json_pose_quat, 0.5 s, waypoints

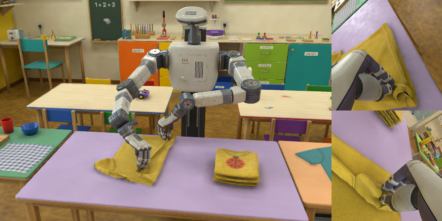R 764 -174 32, 25 3 -97, 28 95 10, 0, tips 14 40 125, 23 54 127, 3 52 127, -12 47 122, -28 49 109. L 478 -110 31, 0 2 -100, -10 99 2, 0, tips 13 -40 125, 20 -51 126, 3 -50 126, -13 -48 122, -27 -49 109. Camera 1933 89 752, -92 -13 -37, -13 99 -1
{"right": {"position": [0.764, -0.174, 0.032], "rotation": [0.123, 0.149, 0.981, 0.033], "gripper": 0.000, "thumb": [0.014, 0.040, 0.125], "index": [0.023, 0.054, 0.127], "middle": [0.003, 0.052, 0.127], "ring": [-0.012, 0.047, 0.122], "little": [-0.028, 0.049, 0.109]}, "left": {"position": [0.478, -0.110, 0.031], "rotation": [0.001, 0.051, -0.999, -0.008], "gripper": 0.000, "thumb": [0.013, -0.040, 0.125], "index": [0.020, -0.051, 0.126], "middle": [0.003, -0.050, 0.126], "ring": [-0.013, -0.048, 0.122], "little": [-0.027, -0.049, 0.109]}}

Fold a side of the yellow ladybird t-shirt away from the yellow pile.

{"right": {"position": [0.765, -0.173, 0.033], "rotation": [0.128, 0.151, 0.967, 0.161], "thumb": [0.017, 0.058, 0.119], "index": [0.020, 0.042, 0.123], "middle": [0.004, 0.045, 0.124]}, "left": {"position": [0.476, -0.112, 0.031], "rotation": [0.004, 0.051, -0.993, -0.106], "gripper": 0.001, "thumb": [0.019, -0.072, 0.110], "index": [0.019, -0.031, 0.117], "middle": [0.005, -0.041, 0.122], "ring": [-0.013, -0.047, 0.122]}}
